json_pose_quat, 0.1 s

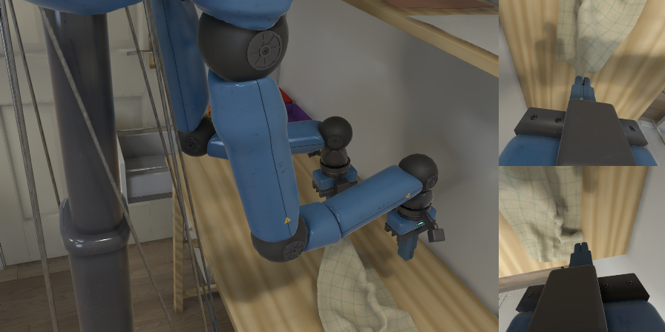R 526 -138 961, 17 2 -98, 98 12 18, 0. L 439 40 961, 17 0 -99, -98 2 -17, 3. Base. Camera -118 -782 1665, 31 79 -52, 94 -32 7
{"right": {"position": [0.526, -0.138, 0.961], "rotation": [0.058, 0.658, 0.748, 0.066], "gripper": 0.000}, "left": {"position": [0.439, 0.040, 0.961], "rotation": [0.061, -0.698, 0.711, -0.061], "gripper": 0.003}, "base": [0.000, 0.000, 0.000]}

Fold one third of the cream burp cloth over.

{"right": {"position": [0.526, -0.137, 0.961], "gripper": 0.005}, "left": {"position": [0.426, 0.024, 0.962], "rotation": [0.058, -0.689, 0.720, -0.064], "gripper": 0.006}, "base": [0.013, 0.002, 0.028]}
